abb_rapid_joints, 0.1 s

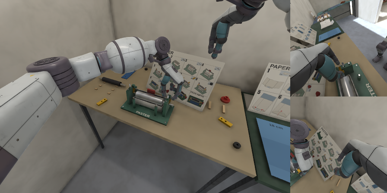R joints 123 49 -69 106 68 -90 53, 775 -201 1166, -1 0 -100, 100 -1 -1, 15, tips 21 33 153, 23 83 155, 9 54 93. L joints 112 22 -83 74 114 -81 -52, 743 -48 930, -18 13 -98, 27 96 8, 16, tips 22 -32 153, 23 -84 155, 9 -55 87. Torso joints 397. Base. Head 8 41. Camera 233 12 1356, 75 11 -66, 14 -99 0
T_ROB_R: MoveAbsJ [122.5,49.4,-69.2,106.1,67.5,-89.9,53.0], vmax, fine, tool0;
T_ROB_R: g_MoveTo 15.5;
T_ROB_R: Set_thumb [21.5,32.8,153.2];
T_ROB_R: Set_index [23.2,83.1,154.9];
T_ROB_R: Set_middle [8.7,54.2,92.9];
T_ROB_L: MoveAbsJ [112.4,21.6,-82.9,74.2,114.4,-81.2,-51.5], vmax, fine, tool0;
T_ROB_L: g_MoveTo 16.3;
T_ROB_L: Set_thumb [21.6,-32.5,153.2];
T_ROB_L: Set_index [22.6,-83.6,155.2];
T_ROB_L: Set_middle [8.7,-54.8,86.6];
Set_torso [397.4];
Set_base [0.0,0.0,0.0];
Set_head [8.0,41.1];

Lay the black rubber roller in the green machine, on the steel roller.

T_ROB_R: MoveAbsJ [122.7,49.4,-69.2,106.0,67.5,-90.0,52.9], vmax, fine, tool0;
T_ROB_R: g_MoveTo 15.4;
T_ROB_R: Set_thumb [21.5,32.7,153.2];
T_ROB_R: Set_index [23.1,82.4,154.4];
T_ROB_R: Set_middle [8.7,54.6,92.6];
T_ROB_L: MoveAbsJ [114.6,21.6,-82.2,74.4,115.7,-82.8,-50.3], vmax, fine, tool0;
T_ROB_L: g_MoveTo 16.4;
T_ROB_L: Set_thumb [21.8,-32.3,153.2];
T_ROB_L: Set_index [22.4,-83.4,155.2];
T_ROB_L: Set_middle [8.8,-54.8,89.6];
Set_torso [396.2];
Set_base [0.0,-0.1,0.0];
